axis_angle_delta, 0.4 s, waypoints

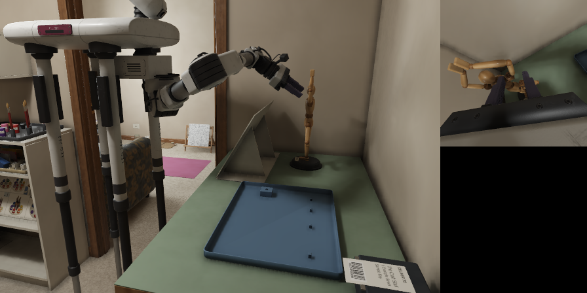R 739 168 336, 80 17 -58, -8 -92 -38, 37. Base. Camera 781 -1124 477, -26 92 -28, 96 27 -1

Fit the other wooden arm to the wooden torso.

position: -3.3 -5.8 0.5; rotation: -0.33 0.94 0.07 0.4; gripper: 7.4
base: 0.0 0.0 0.0
